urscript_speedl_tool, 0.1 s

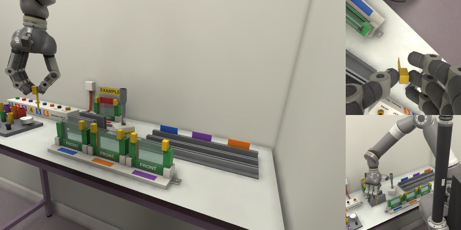R -433 133 642, -12 99 -3, -95 -12 -30, 11, tips 0 -18 176, 30 15 178, 0 16 179, -30 15 178. Camera 328, 2 30 95, 100 -7 0

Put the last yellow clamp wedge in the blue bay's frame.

speedl(in_tool([0.175, -0.117, -0.023, 0.01, 0.17, -1.62]), a=5)
rq_move(255)
set_thumb([0.000, 0.000, 0.000])
set_index([0.000, 0.000, 0.000])
set_middle([0.000, 0.000, 0.000])
set_ring([0.000, 0.000, 0.000])
